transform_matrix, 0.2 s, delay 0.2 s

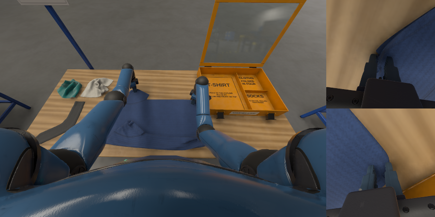R 580 -243 14, 0 0 -100, 86 -51 0, 19. L 702 243 15, 0 0 -100, -98 -21 0, 17. Base. Head 0 60. Camera 95 0 746, 50 0 -87, 0 -100 0
right matrix: 0.508 0.861 0.000 0.580 0.861 -0.508 -0.003 -0.243 -0.002 0.002 -1.000 0.014; gripper: 0.019
left matrix: 0.215 -0.977 0.003 0.702 -0.977 -0.215 0.001 0.243 0.000 -0.003 -1.000 0.015; gripper: 0.017
base: 0.000 0.000 0.000
head: 0.001 1.048

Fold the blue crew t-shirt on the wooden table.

right matrix: 0.508 0.861 -0.004 0.574 0.861 -0.508 -0.004 -0.240 -0.006 -0.002 -1.000 0.011; gripper: 0.010
left matrix: 0.215 -0.977 0.003 0.695 -0.977 -0.215 0.001 0.242 0.000 -0.003 -1.000 0.011; gripper: 0.007
head: 0.003 1.046
